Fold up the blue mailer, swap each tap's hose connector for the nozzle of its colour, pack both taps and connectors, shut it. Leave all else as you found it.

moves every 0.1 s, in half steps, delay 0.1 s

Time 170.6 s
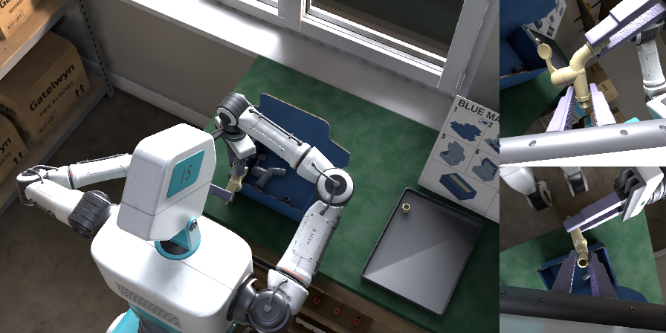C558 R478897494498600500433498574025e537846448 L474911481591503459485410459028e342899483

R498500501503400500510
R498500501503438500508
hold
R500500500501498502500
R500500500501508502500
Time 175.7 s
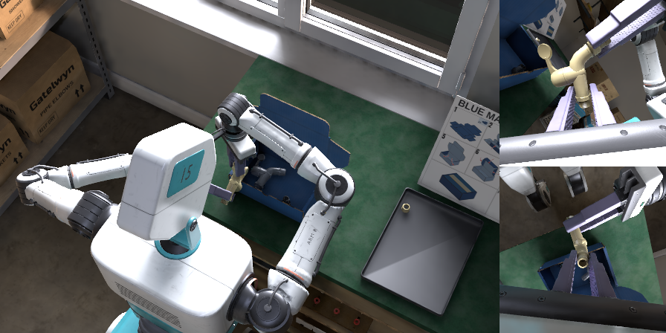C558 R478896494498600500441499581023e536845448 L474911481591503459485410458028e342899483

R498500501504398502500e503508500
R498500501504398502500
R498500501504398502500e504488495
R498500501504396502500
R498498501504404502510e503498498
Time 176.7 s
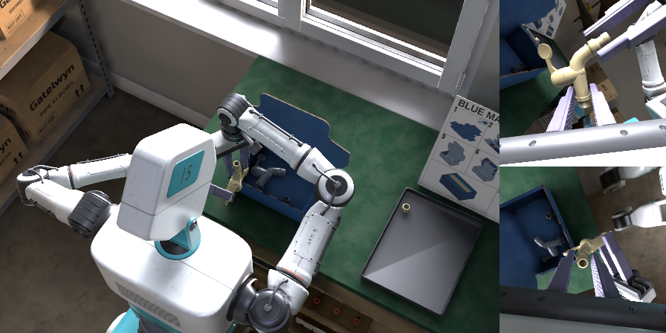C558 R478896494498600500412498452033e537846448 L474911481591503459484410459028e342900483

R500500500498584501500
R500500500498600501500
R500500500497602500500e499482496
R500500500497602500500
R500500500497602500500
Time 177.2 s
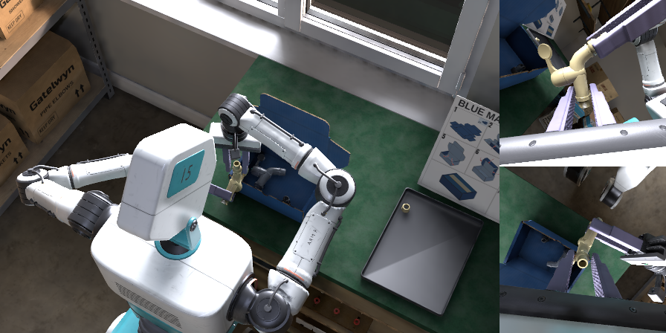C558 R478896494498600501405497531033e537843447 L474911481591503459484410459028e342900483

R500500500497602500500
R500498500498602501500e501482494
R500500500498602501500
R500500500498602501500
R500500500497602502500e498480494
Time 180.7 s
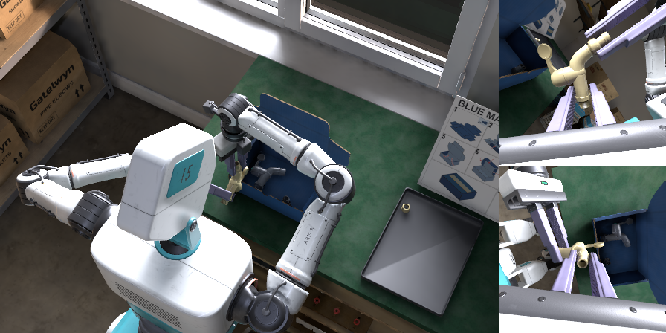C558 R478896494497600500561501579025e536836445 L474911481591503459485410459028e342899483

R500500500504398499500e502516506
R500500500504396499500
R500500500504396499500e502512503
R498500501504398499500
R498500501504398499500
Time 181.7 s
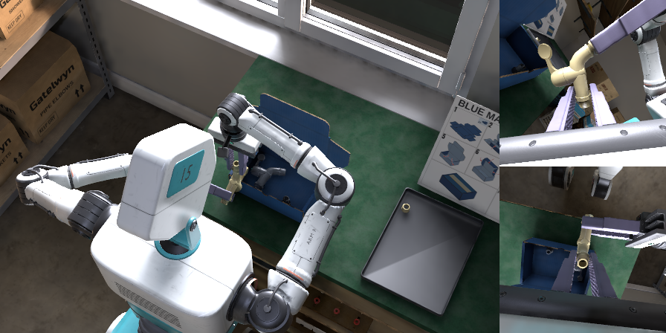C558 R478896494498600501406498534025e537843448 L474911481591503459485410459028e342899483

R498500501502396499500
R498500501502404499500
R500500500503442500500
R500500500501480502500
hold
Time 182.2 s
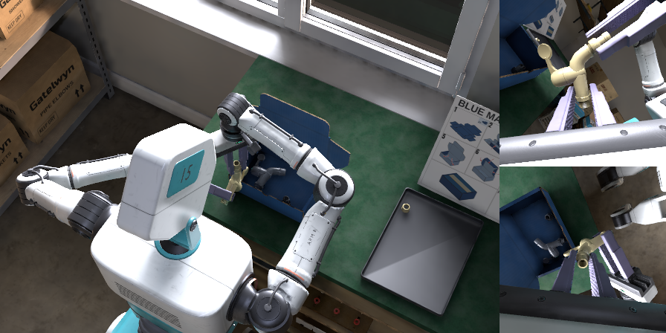C558 R478896494497600501413498452025e537846448 L474911481591503459484410459028e342900483

hold
hold
hold
R500498500
R500494500
R500490500
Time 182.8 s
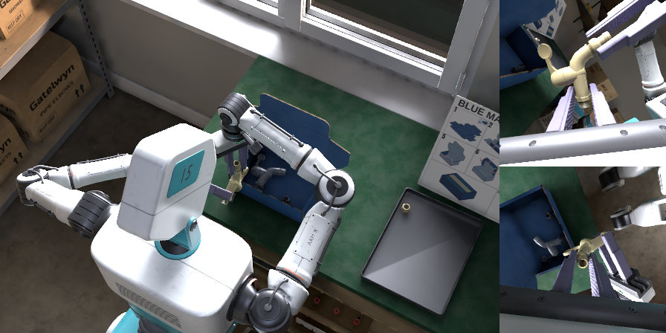C558 R478896494497600501413498451025e537846448 L474911481591503459484410459028e342900483

R500490500
R500492500
hold
hold
hold
R506496501499532498500
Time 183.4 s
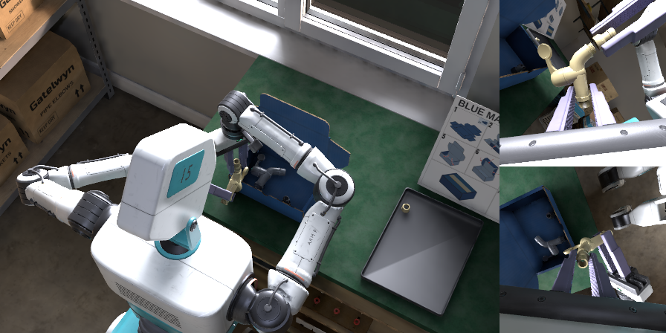C558 R478894494497600501413498451025e536845448 L474911481591503459484410459028e342900483

R512492503499562498500e504486495
R515492504498570501500e509482491
R518492504498570501500
R518496504497572500500
R519498506499574498500
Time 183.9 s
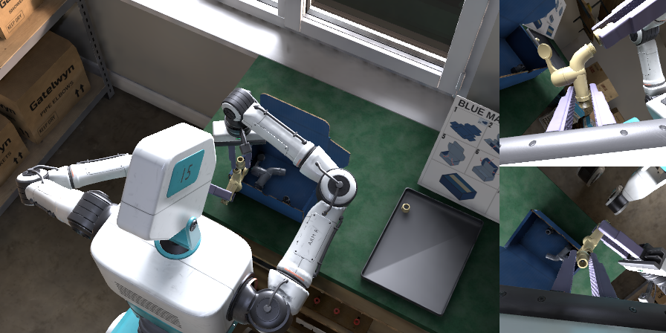C558 R481892495498600500400497507025e538842447 L474911481591503459485410459028e342899483

R521500505499578498500e509490491
R521504505500586500500e512488489
R520506508500588500500e512492489
R522510506498588501500e512492489
R525512507498590501500
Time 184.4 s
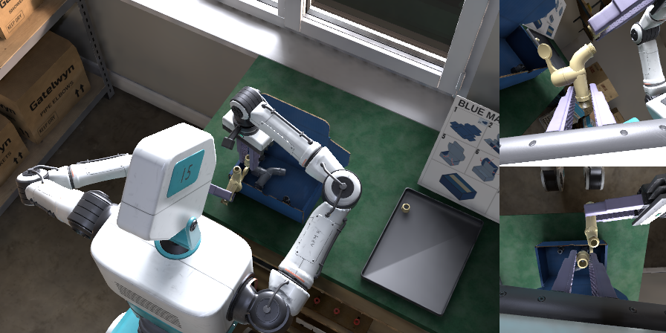C558 R487893497498600501436498577025e541840444 L474911481591503459485410459028e342900483

R525514507497590500500
R525518507499590498500
R527520507499590498500
R529522506500590500500e513498491
R529524506498590501500e513494488
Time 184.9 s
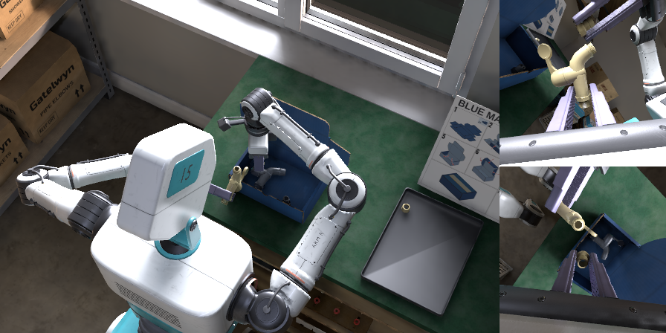C558 R493897498499600501509499600025e543840442 L474911481591503459484410459028e342899483

R530522508498588501500
R531524509498588501500
R534530510499586498500
R537534510499582498500
R541540512500580500500e513508493
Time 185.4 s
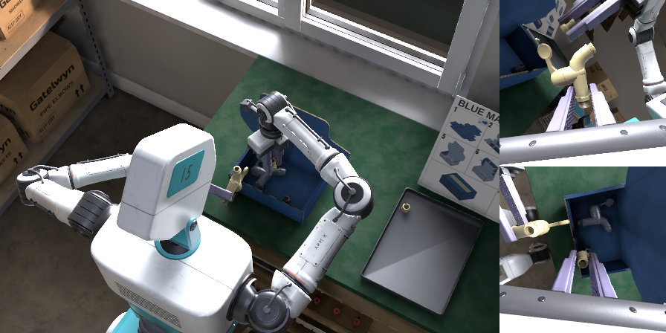C558 R503905501499600500585500552025e548842440 L474911481591503459485410459028e342899483

R545548512500580500500
R545550512502580499500
R545550512500580500500
R545546512500582500500e509514496
R543542511500576500500
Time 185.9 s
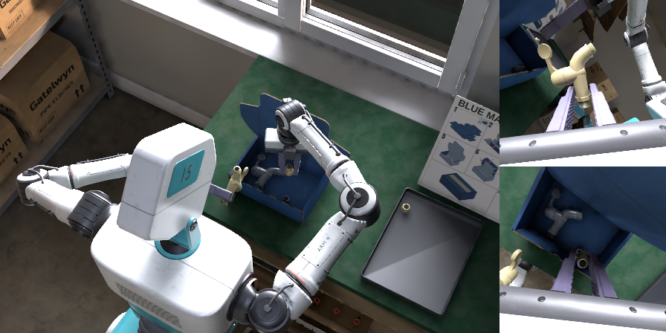C558 R514917504500600500599500485025e551846438 L474911481591503459485410459028e342899483

R538532512502546499500
R531526509
R518516504
hold
hold
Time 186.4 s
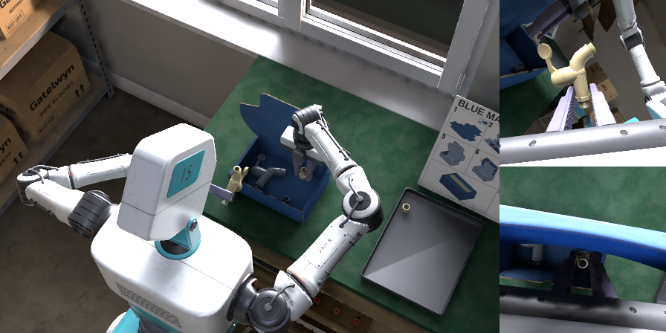C558 R524926507500600500587500451025e553849438 L474911481591503459485410459028e342899483

hold
R500538500
R500578500
R500596500e497546510
R501590502e494540509
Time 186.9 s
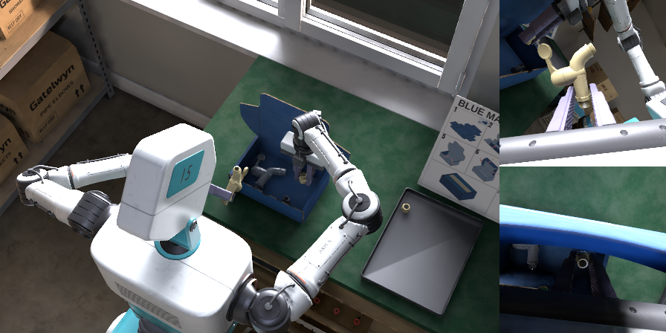C558 R524934506500600500587500451025e553854438 L474911481591503459485410459028e342900483

R498564501
R498534501500500500510
R500512500500502500508
hold
hold
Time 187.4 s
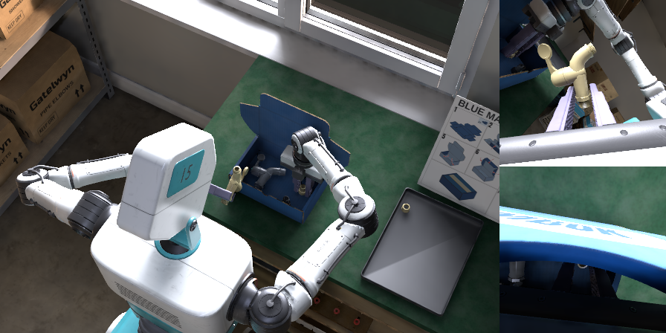C558 R524949507500600500587500450025e551861440 L474911481591503459485410459028e342899483

hold
R500500500
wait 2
R500456500
R502412499
R510392497e509444486
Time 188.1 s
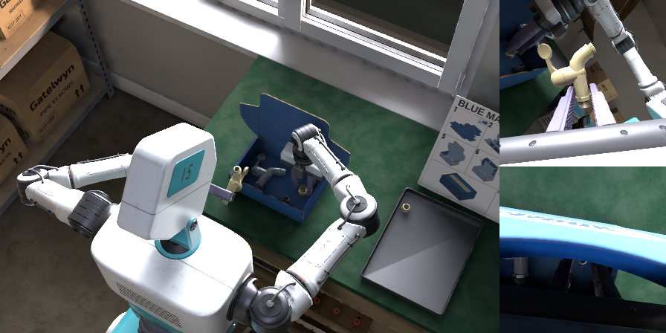C558 R524939507500600500587500450033e552856439 L474911481591503459484410459028e342899483

R525398494500496500509e512446482
R553430489500478500500e523468471
R579470483498458501517e530492466
R599492480498450501500e533504464
R608496479499448498500
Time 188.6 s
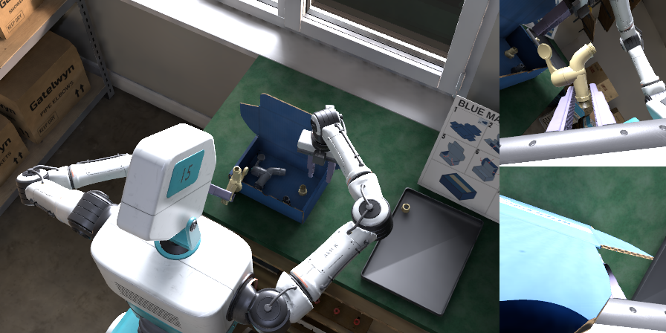C558 R538924504500600500596501470050e557849432 L474911481591503459485410459028e342900483

R598502479499444498500
R586508482500440500500
R577512484500438500500
R573516485500438497500
R575520485500438497500e509508486
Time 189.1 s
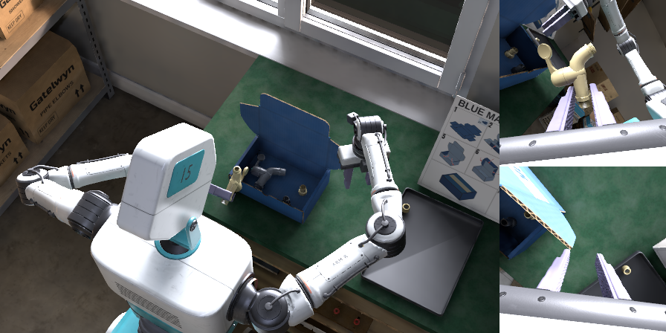C558 R565926498500600500595500531050e565854423 L474911481591503459485410459028e342899483

R578522485500438500500
R584522484500438500500
R590526482500436497500
R598530481502436499500
R595532481502442499500
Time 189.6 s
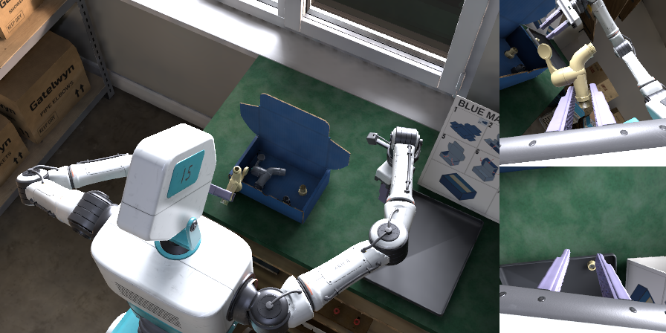C558 R586932494499600500565500576050e566858422 L474911481591503459485410459028e342900483

R558522488500464497500
R519506499
hold
hold
R500530500500500500486
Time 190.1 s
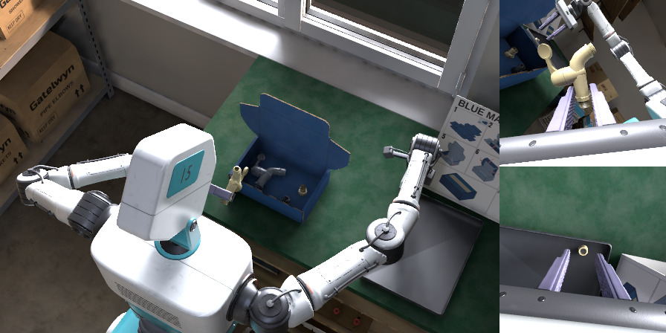C558 R597936492500600500547500588050e565862424 L474911481591503459484410459028e342900483

R502556499500500500485
R500558500e494524509
R501542502e493514507
R498528501
R500520500
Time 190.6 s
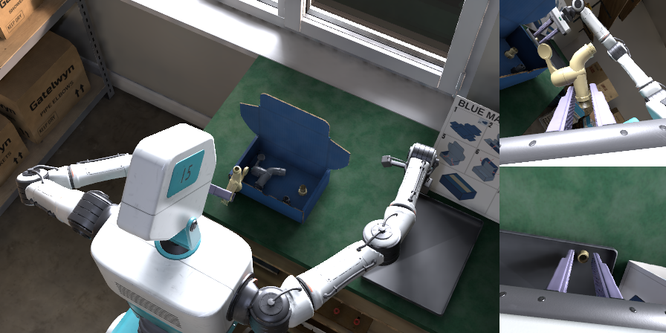C558 R597948491500600500547500588035e564866425 L474911481591503459484410459028e342900483

hold
R500502500
R500500500500500500465
R500500500
hold
hold
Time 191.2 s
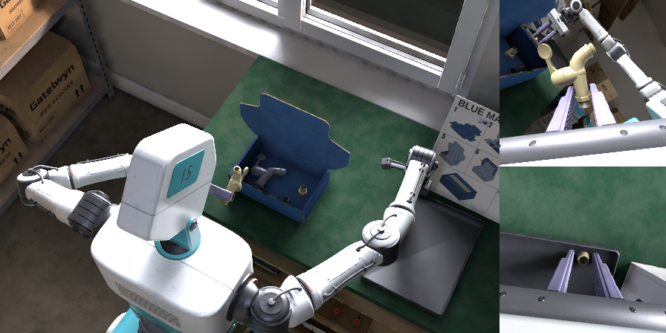C558 R597950492500600500547500588035e564868426 L474911481591503459485410459028e342900483

hold
hold
hold
hold
R500476500
R500452500
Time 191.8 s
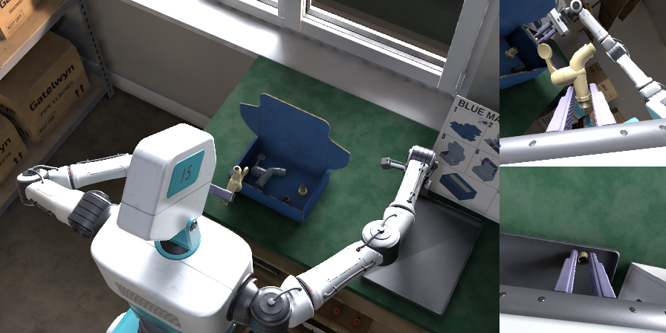C558 R597948492500600500547500588022e564867425 L474911481591503459485410459028e342900483

R500442500
R497444500500496500500
R484440499500480500500
R469436498500460500500
R444434498498452501500e511460477
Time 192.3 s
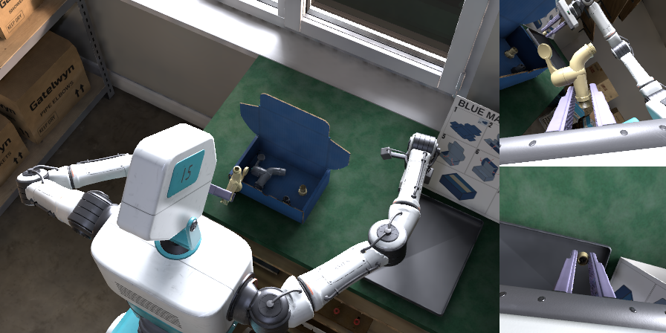C558 R593931492501600501532499595022e567859421 L474911481591503459484410459028e342900483

R423434499500452503500e510456476
R407434498500450503500
R399436497500450503500
R398442499500452503500
R403448499500452503500
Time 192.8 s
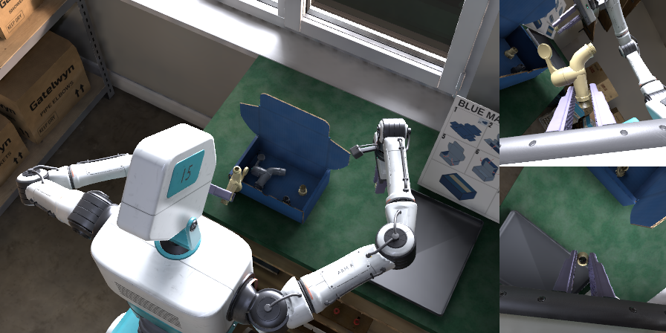C558 R571914491500600501490499599022e569850416 L474911481591503459484410459028e342900483

R407454498498450501500
R414456498498450501500e488474511
R418458500500450503500
R418462500501450502500
R417464498501450502500
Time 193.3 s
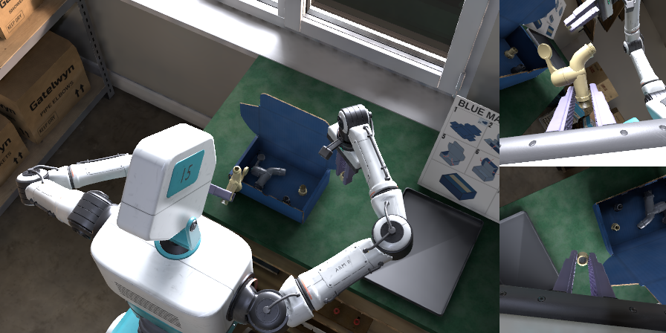C558 R545901491499600501441499581022e566843418 L474911481591503459484410459028e342900483

R416466499501450502500
R416470499500450500500e477480526
R413474499500450500500e474480529
R410478498501450502500e473486532
R408484500500450503500e470490534
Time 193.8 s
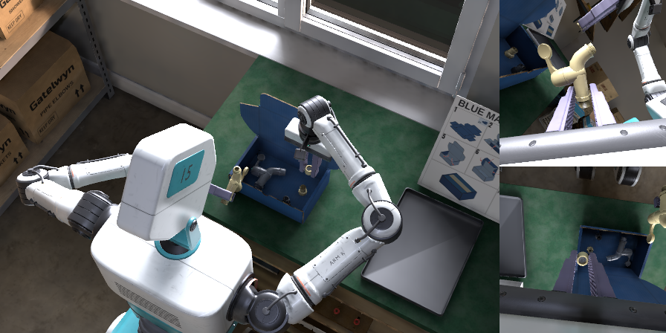C558 R523893490499600501412499547022e561839424 L474911481591503459484410459028e342900483

R406490499500456503500e465492537
R402494497501462502500e462492540
R397494498503462500500e456492542
R393494498501462502500e448492545
R391496500501464502500e441492545
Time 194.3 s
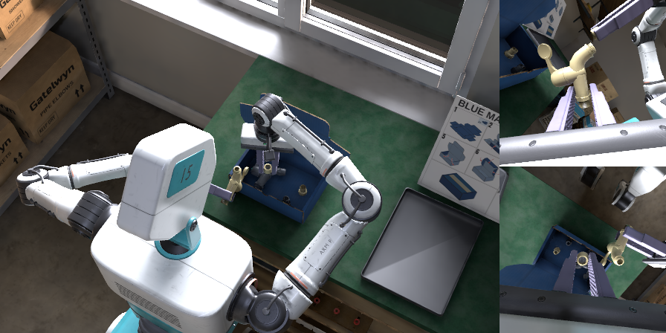C558 R492891490498600501400498504022e547836438 L474911481591503459484410459028e342899483

R398498499501466502500e440494541
R437500498501480502500
R480500500501494502500
hold
hold
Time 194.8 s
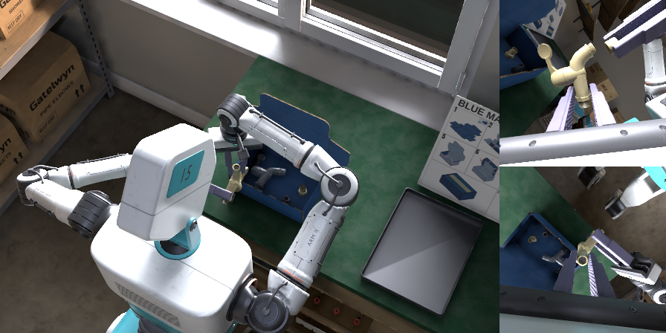C558 R478890489497600501401497488022e539835443 L474911481591503459485410459028e342900483

R499508508511500495500
R496516515522500489500
R498518514526502488500
R501516512525502490500
R500516507517500493500
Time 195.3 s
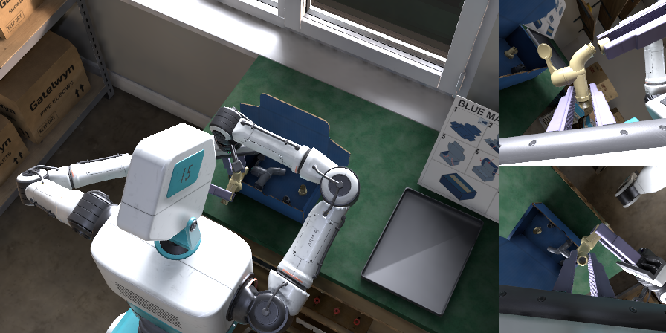C558 R478894492504598517401506489022e539833443 L474911481591503459484410459028e342900483

R500516503
R500510500
hold
hold
R501502502
R504502505
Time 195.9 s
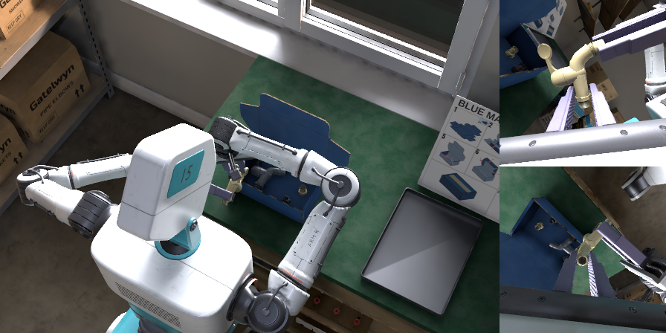C558 R478896493507597522401509489022e539833442 L474911481591503459485410460028e342899483

R505502506
R505500506497500500500
R505502506488500504500
R502502503478500511500
R502504503474500512500
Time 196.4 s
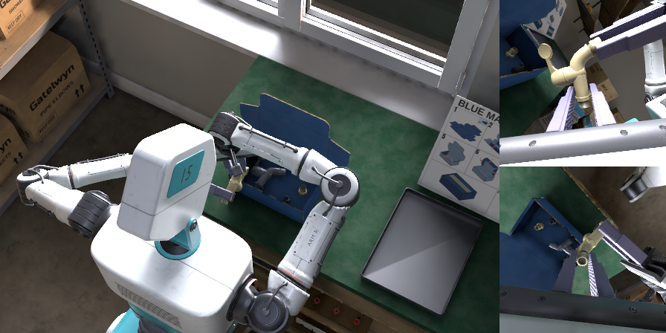C558 R478896494503599515401505488022e539836444 L474911481591503459485410460028e342900483

R501502502475500510500e489514513
R499504498
R499504498497500502500
R499504498
hold
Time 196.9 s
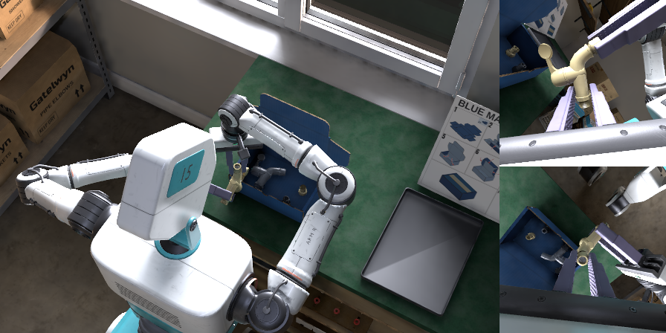C558 R478896494497600501401498488022e537838446 L474911481591503459486410460028e342899483

hold
R500502500498546501500
R500504500497592502500e498482494
R500504500497608502500
R502502499498610501500
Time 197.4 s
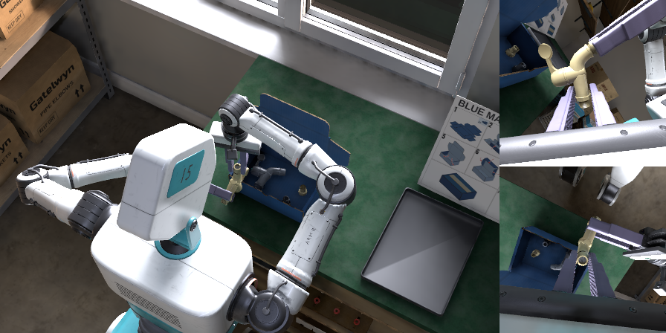C558 R478897494497600501409497542022e537835445 L474911481591504459486409460028e342899484

R502502499498610501500e498480494
R502504499496608501500
R500504500496608501500e493478493
R500504500497610502500
R499502498497610502500e493476490
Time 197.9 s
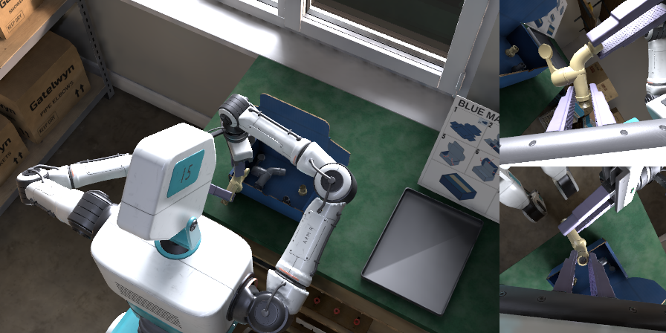C558 R478897494497600501480499598022e536830443 L474911481591503459485410460028e342899483

R500504497496610501500
R499504498496610501500
R499504498496608501500e489474491
R499504498496608501500
R498504497497608502500e486472491
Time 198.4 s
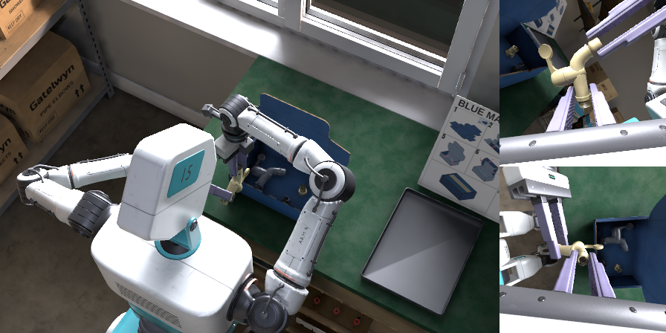C558 R478897494498600501581501559022e533822440 L474911480591503459485410460028e342899484

R498504497497608502500
R498504497497610502500e480472490
R498504497495610504500
R495504496495608504500e477472489
R495504496497608502500
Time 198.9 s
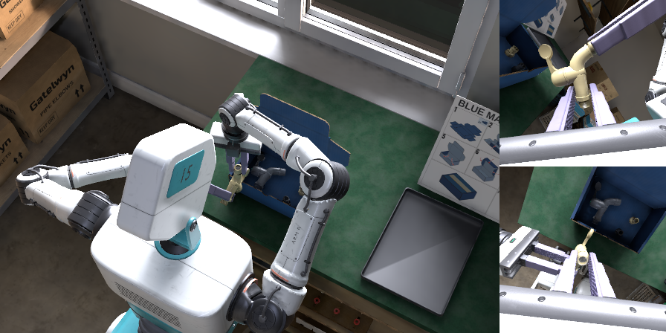C558 R479897494498600501591503460022e528814437 L474911481591504459485410459028e342899483

R495504496497608502500
R496504498497608502500
R496504498497610502500e486488495
R494504499497610502500e496496498
R496504498498600504511e499498498
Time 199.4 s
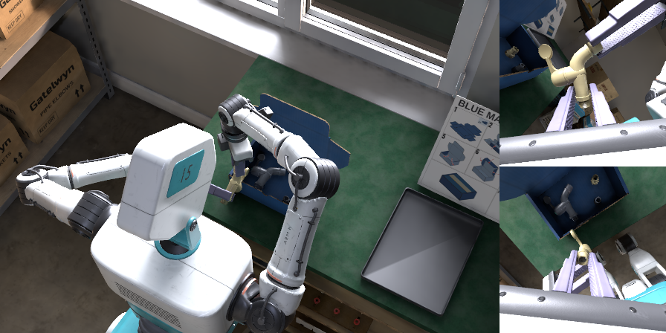C558 R478897494498600501521501402022e523810435 L474911481591503459485410459028e342899483

R496504498500562503500
hold
R496504498500504500500
hold
hold
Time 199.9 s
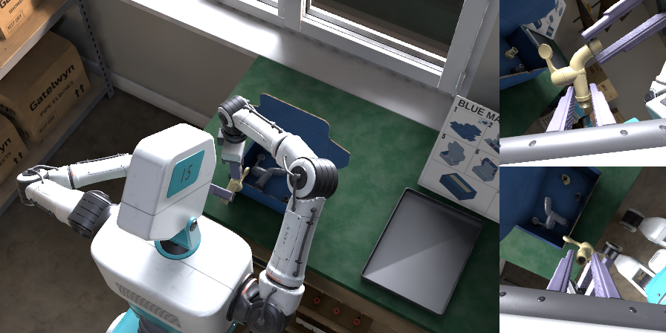C558 R478897494498600501483500401033e522809435 L474910481591503459484410459028e342899483

R500498500501492502500
R500498500501456502500
R499500498502420499500
R500502500502404499500
R500500500502400499500e521526512
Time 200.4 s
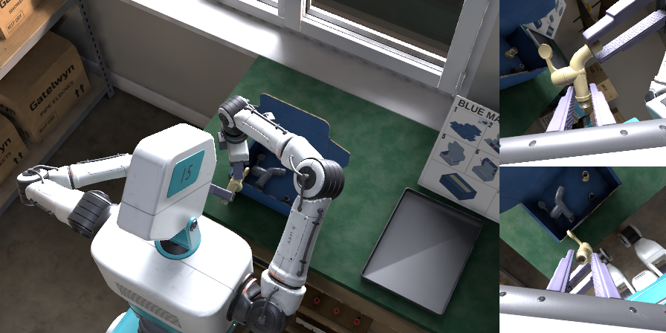C558 R478897493497600501534502406033e527814437 L474911481591503459484410459028e342899483

R501500502503400500500
R500500500502402499500
R500500500503402498500e514524509
R500500500504400499500
R499500498502400499500e513522508
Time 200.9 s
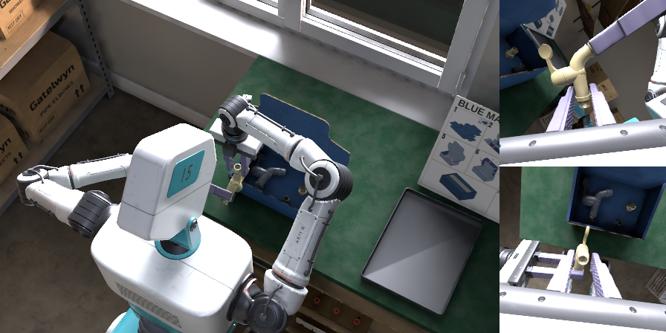C558 R478897494497600501594503465033e531820439 L474911481591503459485410459028e342900483

R500502500502400499500
R500500500502400499500
R502500499502402499500e509522509
R500500500504402499500
R498500501504400499500e507520507
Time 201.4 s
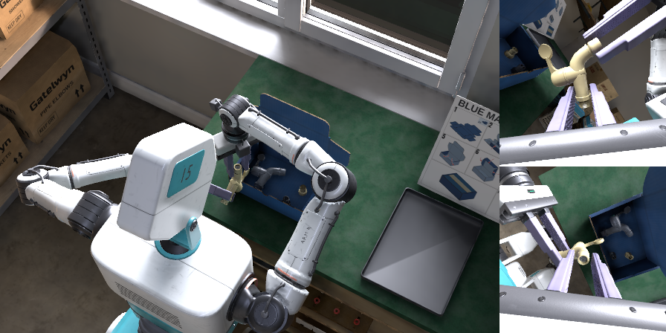C558 R478897493497600501582502556033e535827442 L474911481591503459485410459028e342899483

R500500500502400499500
R500500500502400499500e503520508
R500502500503400498500
R500500500504400499500
R500500500503400500500e504516505
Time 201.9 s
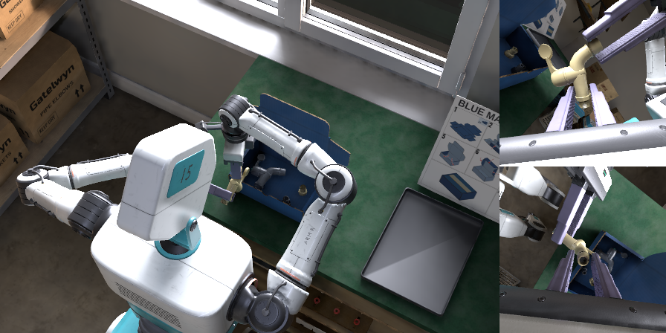C558 R478897493497600501500499600033e537833444 L474911481591503459484410459028e342900483

R501500502502402499500
R500500500503402498500
R499500498504408499500e504514505
R500500500503442500500
R500500500500480500500
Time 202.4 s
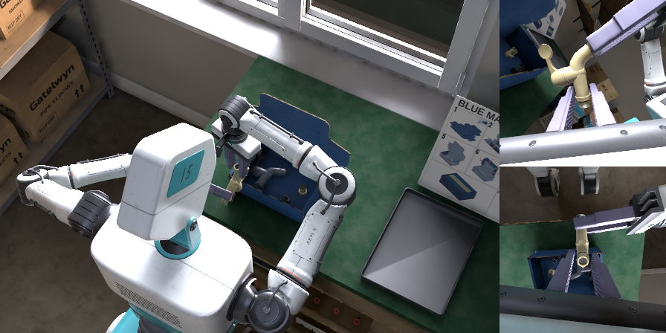C558 R478897493497600501421497561033e538838445 L474911481591503459484410459028e342899483

hold
hold
R500500500500502500467
hold
hold
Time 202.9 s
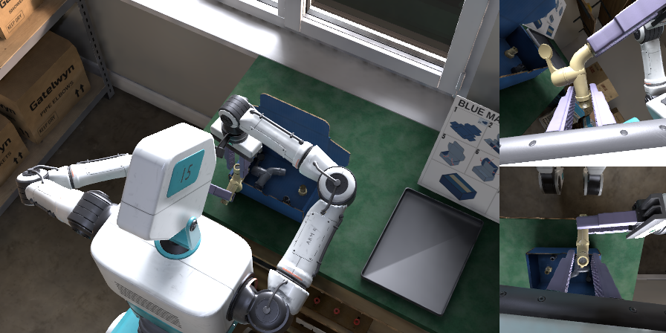C558 R478897493497600501420497560033e538838446 L474911481591503459485410459028e342899483

hold
hold
hold
R500500500500506500500
R500500500500544500500
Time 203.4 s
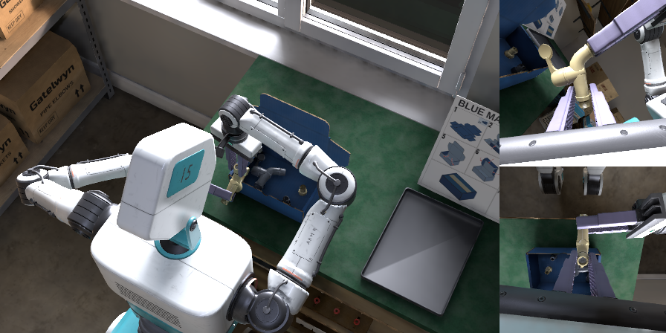C558 R478897493497600501421497561022e538838446 L474911481591503459484410459028e342899483

R500500500498582501500e498484494
R500500500498598501500
R500500500497602500500
R500500500496604501500e494478495
R500500500497602502500
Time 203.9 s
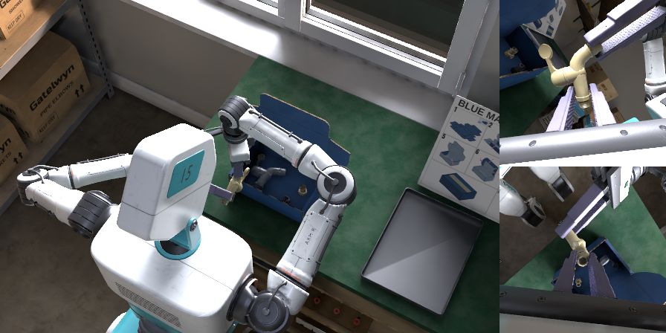C558 R478897494497600501500499600022e537833444 L474911481591503459484410459028e342900483

R502500499496602501500e495478494
R500500497496602501500
R499500498496602501500e493478493
R499500498497602502500
R499500498497604502500e491476491
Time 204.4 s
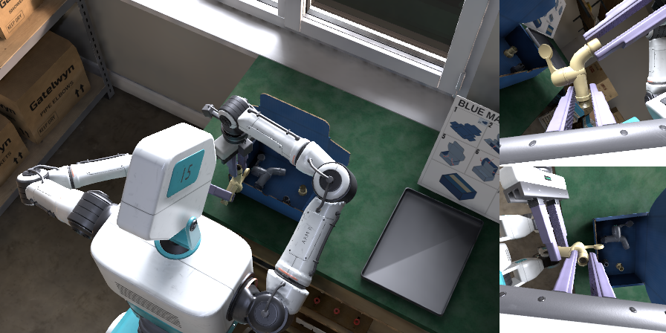C558 R478897494498600502578501563022e535828442 L474911480591503459484410459028e342899483

R499500498495602504500
R499500498495602504500e489478491
R499500498497602502500
R496500498497602502500e486474491
R496500498497602502500
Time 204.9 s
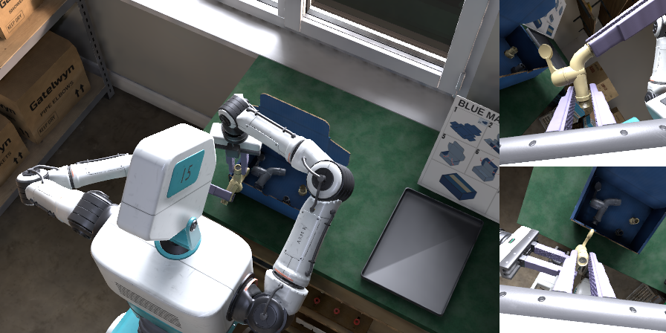C558 R478897494498600501592502460022e532820439 L474911480591503459485410459028e342899483

R496500498497602502500e483474490
R496500498498602504500
R496500498498602504500e482474488
R496500498497602502500
R497500500497602502500e476474488
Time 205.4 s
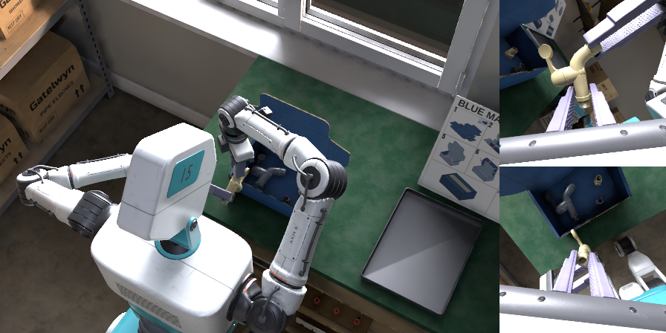C558 R479897494498600501527501404022e527814437 L474911481591503459484410459028e342899483

R497500500498594504511
R497500500500558503500
R497500500498520501500
hold
R500500500501492502500
